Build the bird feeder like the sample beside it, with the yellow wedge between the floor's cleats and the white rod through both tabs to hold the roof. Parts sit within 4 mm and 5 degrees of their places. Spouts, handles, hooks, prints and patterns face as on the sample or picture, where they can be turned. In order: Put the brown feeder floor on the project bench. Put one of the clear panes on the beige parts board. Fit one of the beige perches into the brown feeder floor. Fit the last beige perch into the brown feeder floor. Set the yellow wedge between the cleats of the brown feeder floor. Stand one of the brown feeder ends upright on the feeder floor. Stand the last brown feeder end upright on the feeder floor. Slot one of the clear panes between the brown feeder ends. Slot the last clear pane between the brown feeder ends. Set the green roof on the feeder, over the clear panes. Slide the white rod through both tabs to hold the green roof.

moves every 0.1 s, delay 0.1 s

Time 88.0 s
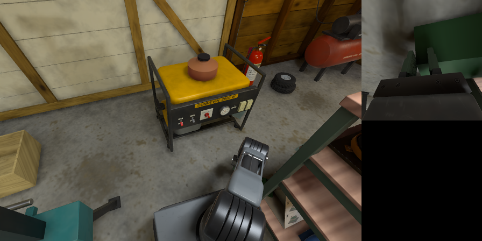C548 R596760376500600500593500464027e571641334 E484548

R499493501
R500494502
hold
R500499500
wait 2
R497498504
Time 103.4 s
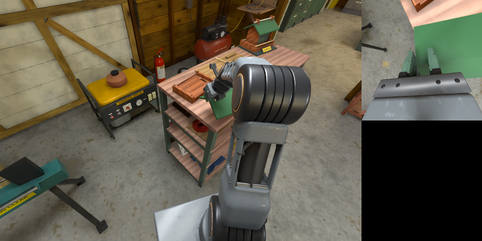C548 R535628402478588542589500545027e537546305 E484548

R499521520500484499500
R500525516500487499500
R500528510501492499500
R500528506501496500500
R500523502
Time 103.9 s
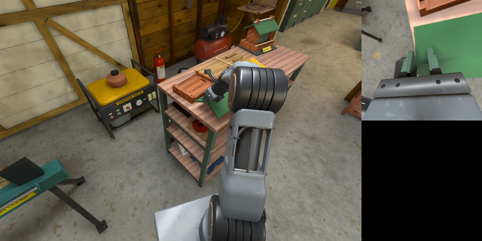C548 R535641411469588536576500565027e540555319 E484548

R500516501
R500508500
R500503499500500499500
hold
hold
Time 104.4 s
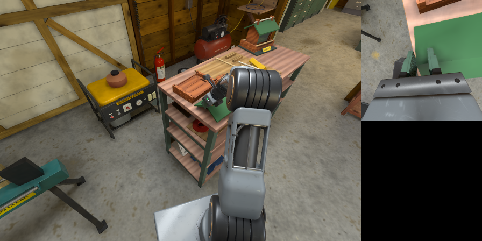C548 R534647411468588536576501565027e540559323 E484548

hold
R500501500
R500504500
R501506500
R501506500501500500500
R500505500
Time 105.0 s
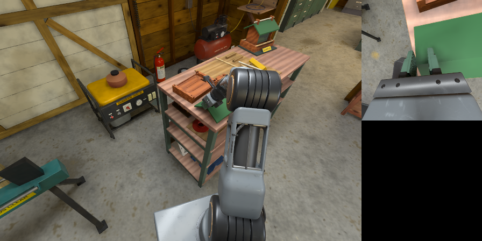C548 R535649411468588536576501565027e541559324 E484548

R500505499
R500505499
R500505500
R500505500
R500503500
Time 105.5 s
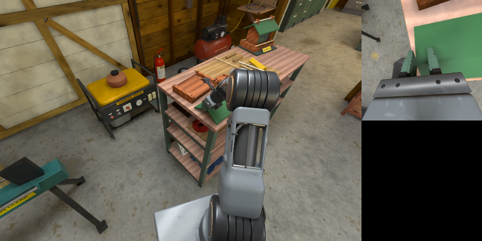C548 R534652411468587536576501565027e541560325 E484548

hold
hold
R500500500500500500510
R500499500500500500504
hold
hold
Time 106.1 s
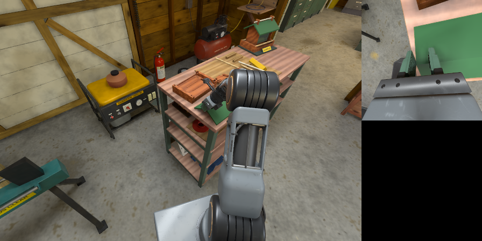C548 R535652411468587536576500565036e541560325 E484548

hold
hold
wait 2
R501496499
R503492497
R504489495
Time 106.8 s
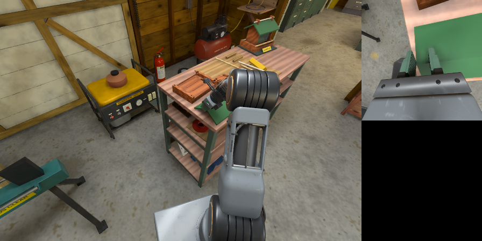C548 R535652411468588536576500565031e541560324 E484548

R504489495
R504489496
R504491496
R502494497
hold
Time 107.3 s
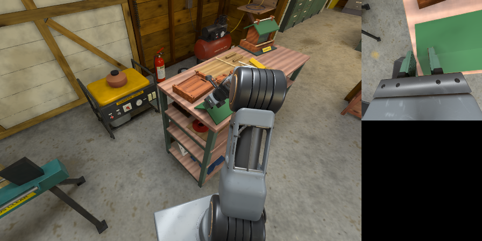C548 R537646409468588537576500565031e541557321 E484548

hold
hold
R502495498
R504488495
R507478488
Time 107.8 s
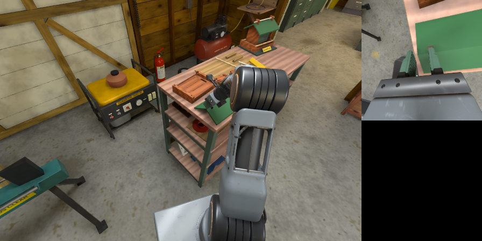C548 R537644408468588536576500565031e541556320 E484548

R508472481499501499540
R503475469497505498540
R496483458495508497540
R488492450494510496540
R485499447493511496540
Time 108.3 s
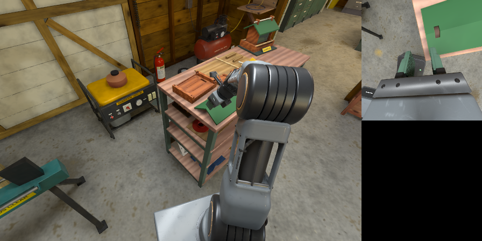C548 R538633392474590535581501559041e539547306 E484548

R483503447492512496540
R482504447492512496537
R484503451493511496500
R487503458494509496500
R490502470495507498500
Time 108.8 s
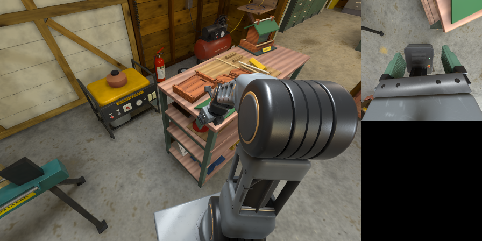C548 R530635366487595528591500541086e534539285 E484548

R493502481496504499500
R497501491
hold
R500500500500500500500
hold
E502500
E518500
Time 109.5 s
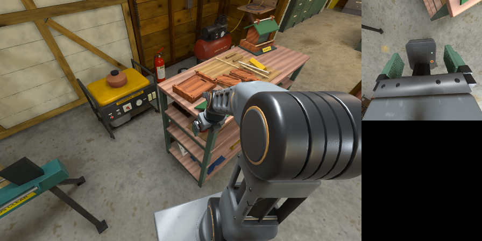C548 R528635359490597524593500536092e533538278 E484548

E547500
E582500
E610500
E625500
E620500
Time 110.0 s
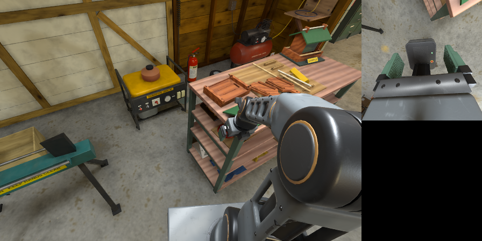C548 R569635342499597526600500503092e547538265 E504548

E599500
E564500
hold
hold
hold
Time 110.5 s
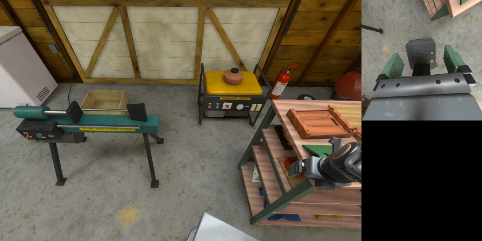C548 R608635306510597524593500462092e557538243 E527548

hold
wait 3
B500500496
B500500489
B501500480
R501500500 B501500471
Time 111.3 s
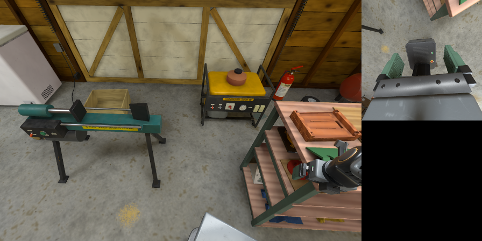C548 R609635304510597524592500461092e557538243 E528548

R501500500 B501500463
B501500455
B501500448
B501500441
B502500436
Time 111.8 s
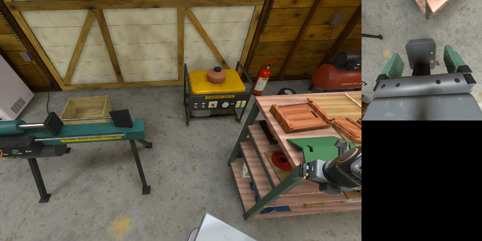C548 R609635304510597524592500461092e557538242 E528548

R501500499 B502500431
B502500426
R500500499500501500500 B502500422
R500500500 B502500418
B502500414
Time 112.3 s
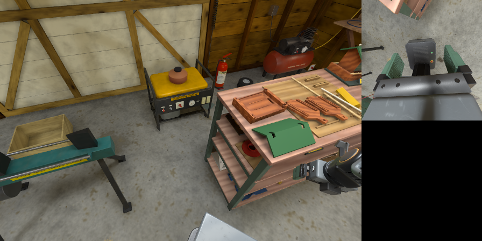C548 R609635304510597524592500461092e557538243 E528548

B502500413
B503500414
B503500414
B502500416
B502500417
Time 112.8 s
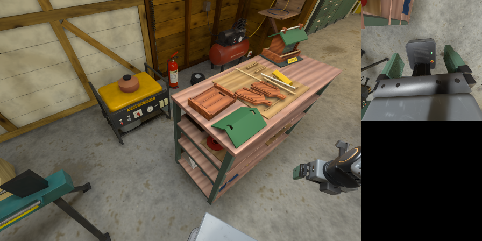C548 R610635304510597524592500460092e557538242 E528548

B502500421
B502500424
B502500429
B502500434
B502500441
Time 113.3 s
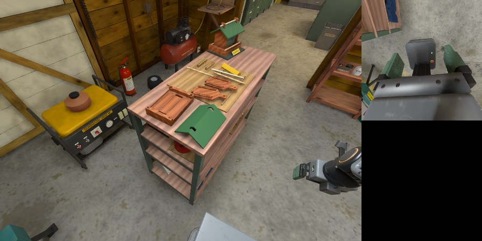C548 R610635304510597524592500460092e557538243 E528548

B501500448
B501500455
R499500500 B501500462
B501500471
B501500480
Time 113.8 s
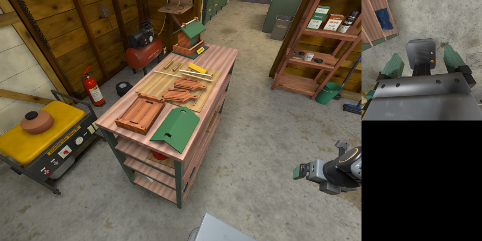C548 R609635304510597524592500460092e557538243 E528548

B501500488
R500500501500499500500
B505500500
B512500501
R500500501 B521500501
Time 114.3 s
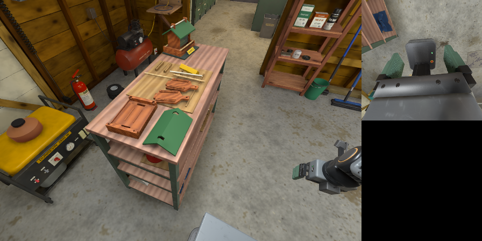C548 R609635304510597524592500461092e557538243 E528548

B529500501
B537500502
B544500502
B550500502
B556500503
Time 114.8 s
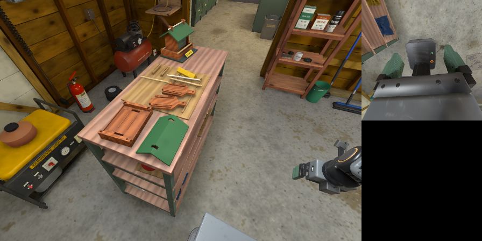C548 R609635304510597524592500461092e557538243 E528548

B561500503
B565500504
B568500504
B571500504
B573500504
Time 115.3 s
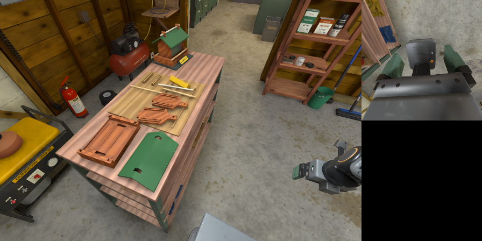C548 R609635304510597524592500461092e557538243 E528548

B573500504
B573501505
B572501504
B569500503
B566500501
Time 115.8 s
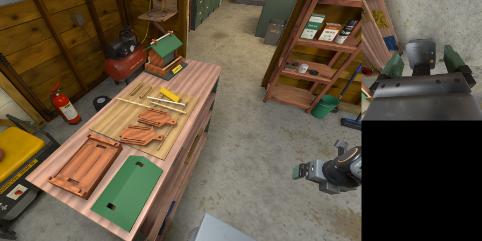C548 R609635304510597524592500461092e557538242 E528548

B564500503
B558500504
B553500503
B546500503
B540500502
